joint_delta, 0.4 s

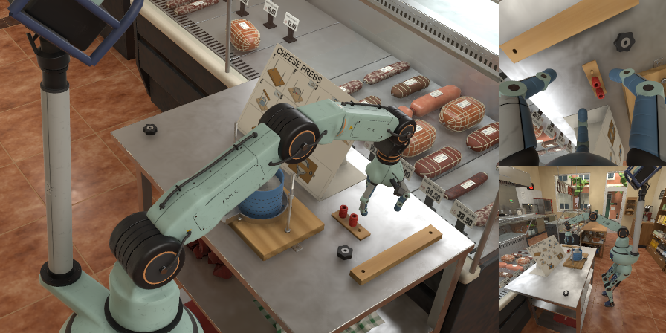R joints 16 53 54 2 67 -130, 621 -185 124, -1 1 -100, -39 92 1, 88, tips 0 -52 146, 45 26 147, -45 26 146. Torso joints 282. Base. Camera -681 -740 1388, 61 46 -65, 63 -78 4

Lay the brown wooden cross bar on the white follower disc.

R568547468507486245501t500500500i500500500m500500500
